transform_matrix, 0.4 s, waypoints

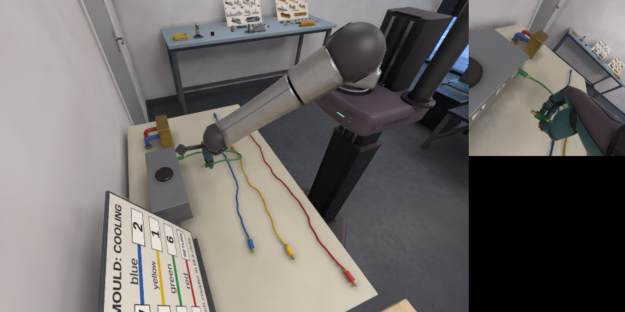R 572 -34 70, -1 0 -100, -6 -100 0, 8, tips 15 33 124, 24 57 126, 6 55 125, -10 43 56, -22 42 51. Base. Camera 673 516 648, -24 -67 -70, -94 35 -1
matrix: 0.998 -0.055 -0.009 0.572 -0.055 -0.998 -0.002 -0.034 -0.009 0.003 -1.000 0.070; gripper: 0.008; thumb: 0.015 0.033 0.124; index: 0.024 0.057 0.126; middle: 0.006 0.055 0.125; ring: -0.010 0.043 0.056; little: -0.022 0.042 0.051
base: 0.000 0.000 0.000

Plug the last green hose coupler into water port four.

matrix: 0.999 -0.044 -0.017 0.628 -0.044 -0.999 0.001 -0.033 -0.017 0.000 -1.000 0.058; gripper: 0.000; thumb: 0.017 0.056 0.116; index: 0.022 0.046 0.121; middle: 0.005 0.045 0.120; little: -0.021 0.041 0.051
